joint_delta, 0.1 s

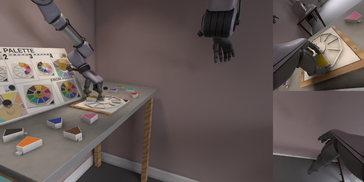R joints 4 -2 105 162 72 -171, 505 -191 241, 0 -17 -99, 98 -22 4, 96, tips 15 -12 123, 26 105 124, 5 106 125, -16 106 122, -40 102 103. L joints -43 29 94 78 -48 -104, 66 331 29, 1 -1 -100, -30 95 -1, 32, tips 15 -13 125, 23 -74 126, 5 -45 63, -12 -42 56, -28 -40 51. Torso joints 716. Base. Camera -531 -285 286, 83 50 -25, 53 -85 5

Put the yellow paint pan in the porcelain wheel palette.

L487510521499505514509t501507500i501491500m500501503r500501503l500501502 B500500500
